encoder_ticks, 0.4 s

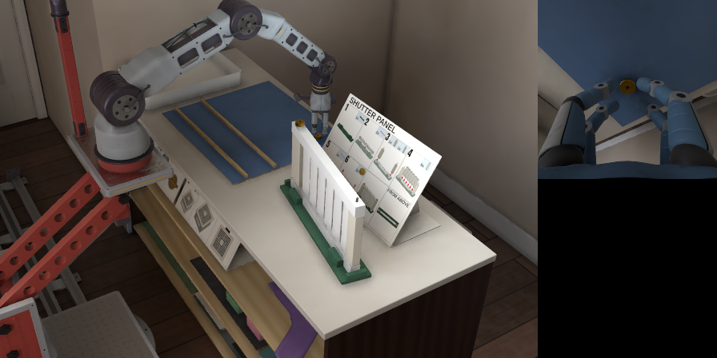R joints 0 64 69 0 47 -57, 936 4 47, 0 0 -100, 53 85 -1, 25, tips 18 -20 147, 18 21 147, -18 20 147, -18 -20 147. Torso joints 494. Base. Camera -318 -1787 1404, 41 70 -58, 86 -51 0
2043,2773,2837,2044,2585,1397,25,18,-20,147,18,21,147,-18,20,147,-18,-20,147,494,0,0,2048

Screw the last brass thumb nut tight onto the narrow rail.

2043,2809,2820,2044,2566,1397,26,18,-21,147,18,21,147,-18,21,147,-18,-21,147,494,0,0,2048
